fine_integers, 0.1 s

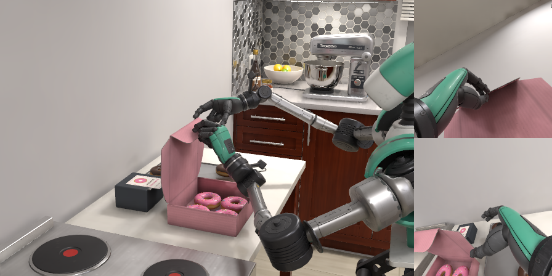R 676 -222 226, 21 85 -49, 98 -17 11, 84, tips 15 -3 125, 24 97 125, 6 96 125, -10 40 66, -22 39 60. L 626 -2 255, 97 -25 2, 2 0 -100, 0, tips 15 -38 124, 24 -51 126, 6 -53 124, -10 -43 56, -22 -42 51. Base. Camera 103 1293 681, 34 -89 -30, -93 -36 0
67611,-22233,22598,-17188,-15340,-11115,8414,1535,-295,12468,2382,9658,12542,631,9580,12514,-981,3984,6598,-2159,3878,5965,62597,-175,25481,-10577,13802,-13979,0,1514,-3796,12419,2376,-5147,12580,623,-5269,12426,-1024,-4277,5561,-2202,-4172,5090,0,0,0

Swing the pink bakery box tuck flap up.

67693,-22189,22560,-17190,-15336,-11111,6394,1535,805,12468,2382,8458,12542,631,8380,12514,-988,4043,6515,-2139,3880,5971,62340,-304,26141,-11642,14632,-13436,65,1533,-3725,12406,2404,-5210,12578,600,-5361,12419,-1036,-4302,5530,-2155,-4155,5106,3,-3,-1
